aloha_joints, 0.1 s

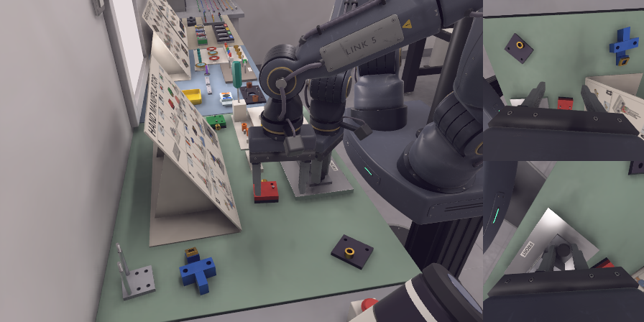R joints -57 49 -10 102 -8 45 101, 326 105 819, 1 0 -100, 71 70 0, 31. L joints 8 22 13 98 -28 64 -80, 458 244 907, 0 0 -100, 99 -12 0, 72. Torso joints 429. Base. Camera 587 753 1323, -10 -82 -56, -99 14 -4
[0.139, 0.390, 0.219, 1.715, -0.481, 1.115, -1.397, 0.65, -1.002, 0.849, -0.181, 1.787, -0.139, 0.782, 1.767, 0.28, 0.429, 0.000, 0.000, 0.000]

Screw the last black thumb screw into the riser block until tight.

[0.139, 0.391, 0.219, 1.714, -0.482, 1.115, -1.397, 0.65, -0.984, 0.846, -0.158, 1.787, -0.163, 0.786, 1.698, 0.35, 0.429, 0.000, 0.000, 0.000]
